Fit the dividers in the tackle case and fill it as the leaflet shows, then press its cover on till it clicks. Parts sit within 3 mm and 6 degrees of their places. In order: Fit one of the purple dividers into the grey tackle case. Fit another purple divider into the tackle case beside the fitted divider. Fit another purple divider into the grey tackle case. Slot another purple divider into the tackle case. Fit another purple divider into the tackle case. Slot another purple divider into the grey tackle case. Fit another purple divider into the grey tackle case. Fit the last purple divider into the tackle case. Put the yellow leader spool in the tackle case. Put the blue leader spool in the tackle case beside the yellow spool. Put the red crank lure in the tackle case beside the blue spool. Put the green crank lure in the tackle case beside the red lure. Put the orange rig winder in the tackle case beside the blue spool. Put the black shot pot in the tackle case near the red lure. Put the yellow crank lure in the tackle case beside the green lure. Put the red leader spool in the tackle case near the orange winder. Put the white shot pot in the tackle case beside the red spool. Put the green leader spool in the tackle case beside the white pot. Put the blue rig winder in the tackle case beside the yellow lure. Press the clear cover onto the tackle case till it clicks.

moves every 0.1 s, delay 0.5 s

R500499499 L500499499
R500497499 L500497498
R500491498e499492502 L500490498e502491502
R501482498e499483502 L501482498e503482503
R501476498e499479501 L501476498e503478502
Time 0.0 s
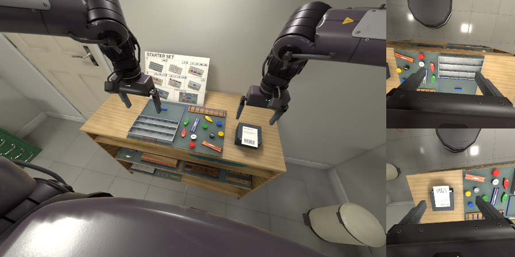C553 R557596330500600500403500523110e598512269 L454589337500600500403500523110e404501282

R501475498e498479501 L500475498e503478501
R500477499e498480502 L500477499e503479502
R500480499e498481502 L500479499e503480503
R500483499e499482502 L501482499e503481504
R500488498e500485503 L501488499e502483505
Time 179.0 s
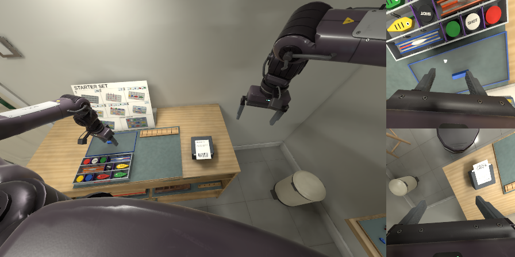C553 R557596330500600500403500523110e598512268 L382665346500600500402500522066e380557280

hold
hold
hold
L501504498
L501509498
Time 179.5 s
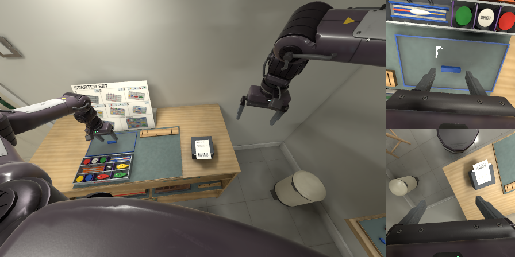C553 R557596330500600500403500523110e598512268 L378667352500600500401500488066e384560287

L501510498
L501509499
L501510499
L501509498
L500505498
hold
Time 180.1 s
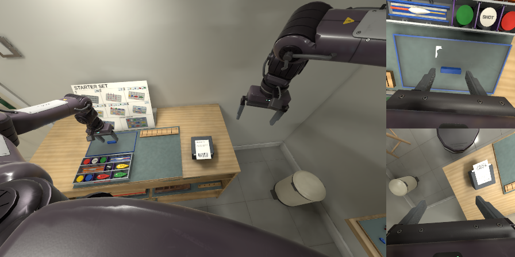C553 R557596330500600500403500523110e598512268 L378669352500600500401500488066e385561288

L501499499
L501499499500500500460
L501499499500500500460
L501499499500500500460
hold
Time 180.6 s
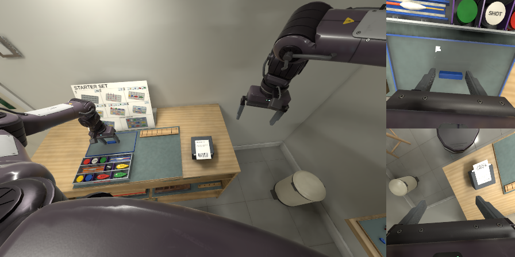C553 R557596330500600500403500523110e598512268 L378675352500600500401500488066e386563289

L501499499501500500460
L501499498501500500460
L501498498500500500490
L501494498500500500490
L501487499500500500490
L501481499e498491498
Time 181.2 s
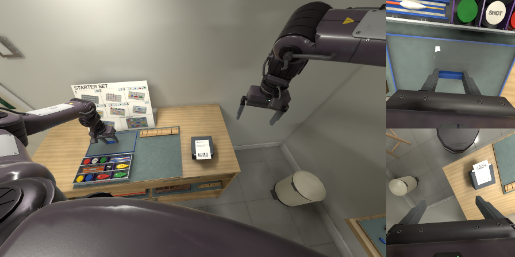C553 R557596330500600500403500523110e598512268 L378675352500600500401500488050e386563290

L501477496e496490496
L502479490e493491490
L503485483
L504492476
L505496468
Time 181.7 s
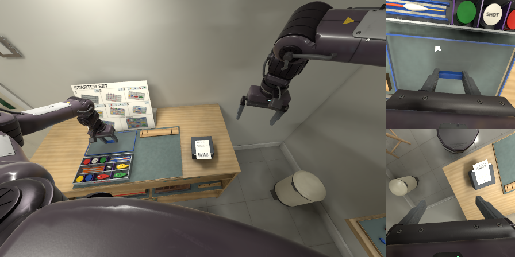C553 R557596330500600500403500523110e598512268 L378671352500600500401500488050e386562288

L507499459
L509500452500501500500
L509501452
L508501456
L506502463
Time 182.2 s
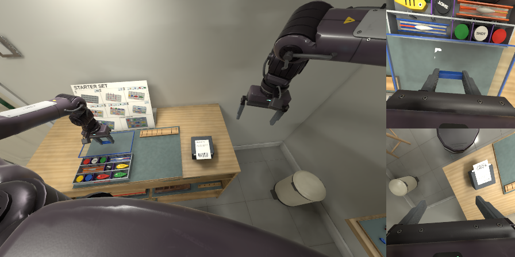C553 R557596330500600500403500523110e598512268 L379664343500600500401500488050e380557280

L505502471
L504501481
L503501488
L501500494
hold
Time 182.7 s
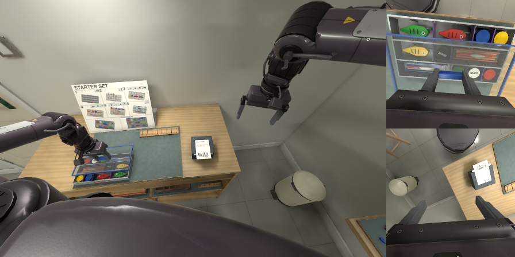C553 R557596330500600500403500523110e598512269 L383665320500600500401500488050e373553261

hold
L501500499
L500502500
L500504499
L501504499
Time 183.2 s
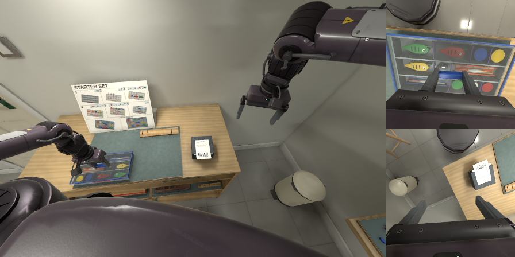C553 R557596330500600500403500523110e598512269 L384666312500600500401500488050e372551254

L500502499
hold
L501499499501500500500
hold
hold
L500501499
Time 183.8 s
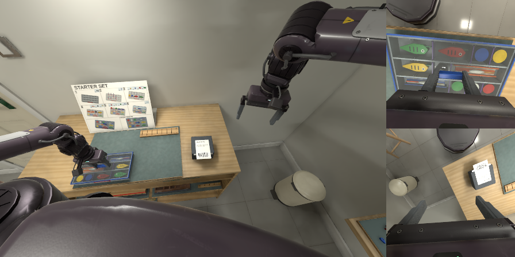C553 R557596330500600500403500523110e598512269 L384668313500600500401500488050e372552255

L500505499
L501507499
L501510499
L500512499
L500513499
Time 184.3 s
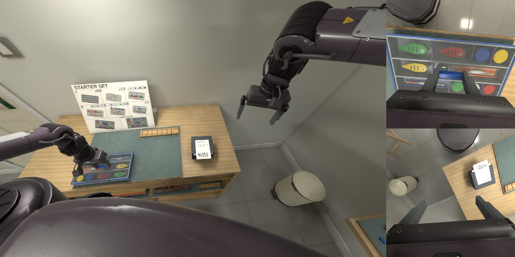C553 R557596330500600500403500523110e598512269 L384668313500600500401500489050e372552255

L500514499
hold
L500511499
L500506499
L500502499
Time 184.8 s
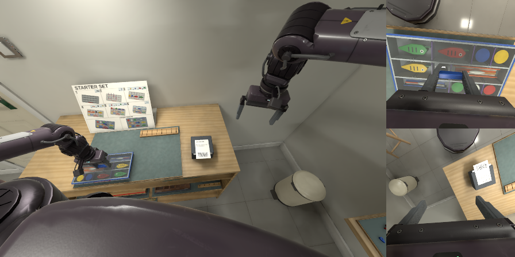C553 R557596331500600500403500523110e597512270 L383669314500600500401500489050e371552258

L500498499
L500495499
L501494499
L502493498
hold
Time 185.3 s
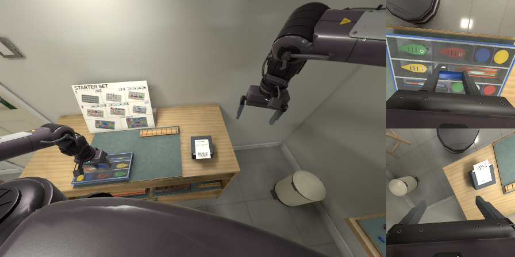C553 R557596331500600500403500523110e597512270 L384669314500600501401500489050e372552257

hold
hold
hold
L501499499
L501501499
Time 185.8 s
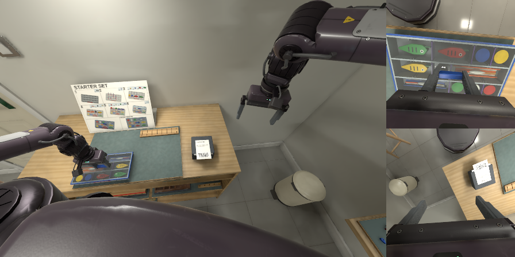C553 R557596330500600500403500523110e599512268 L385668312500600500401500489050e373551254

L501501499
L501500499500500500516
hold
hold
hold
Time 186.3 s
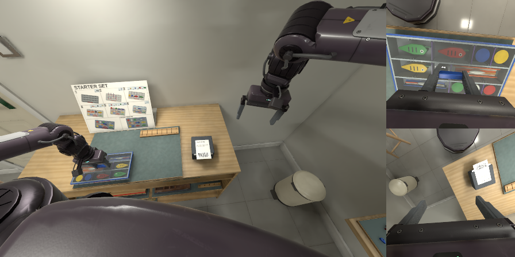C553 R557596330500600500403500523110e598512268 L385668312500600500401500489050e372551255

hold
hold
L501497498
L501488498
L501477498e498500489
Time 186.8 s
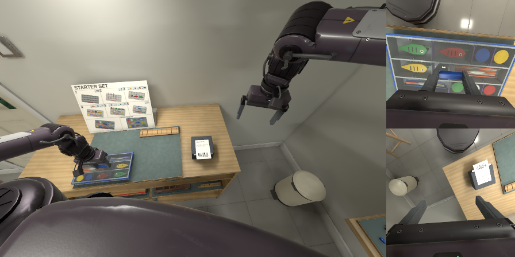C553 R557596330500600500403500523110e598512269 L384669313500600500401500489050e372552256

L505465499e499500484
L510458500500500500534e499499485
L515462500e500500492
L520472501
L523485502
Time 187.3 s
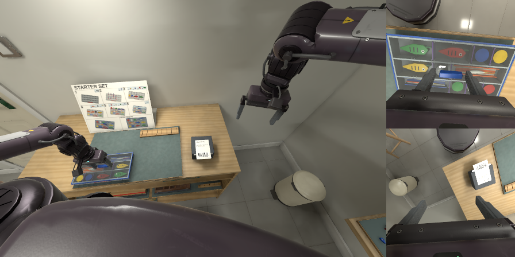C553 R557596330500600500403500523110e598512269 L384667312500600500401500489066e372551254

L524495502
L522499501
L518500500
L513499499
L508499499
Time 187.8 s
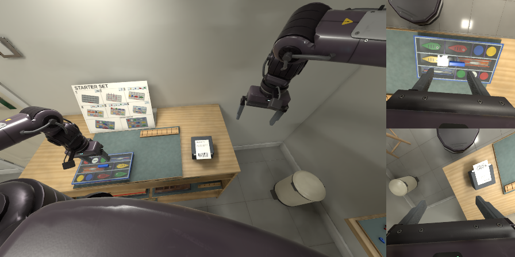C553 R557596330500600500403500523110e598512269 L391648313500600500401500489080e372551247

hold
hold
hold
hold
hold
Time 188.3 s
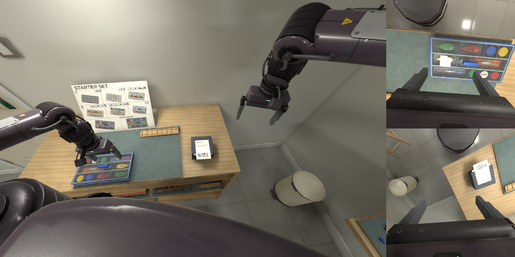C553 R557596330500600500403500523110e598512269 L401647314500600500401500489100e372552252

hold
hold
hold
hold
hold
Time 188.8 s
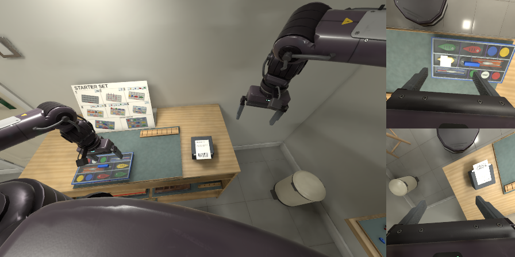C553 R557596330500600500403500523110e598512269 L402647315500600500401500489100e372552252

hold
hold
hold
hold
hold
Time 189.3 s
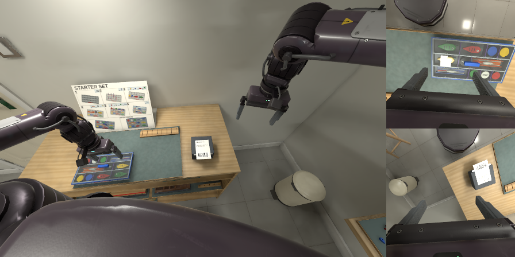C553 R557596330500600500403500523110e598512269 L402647315500600500401500489100e372552252

done
